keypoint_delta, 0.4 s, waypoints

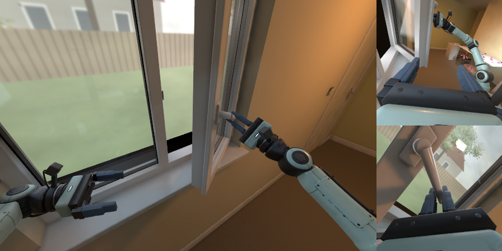R 162 239 456, -60 -23 77, 58 -78 23, 17. L -211 369 256, 98 7 21, 21 -1 -98, 94. Camera 1643, 0 51 86, 100 0 0

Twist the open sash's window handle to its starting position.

R480512462509530508496571513 L500499500500500500500500500
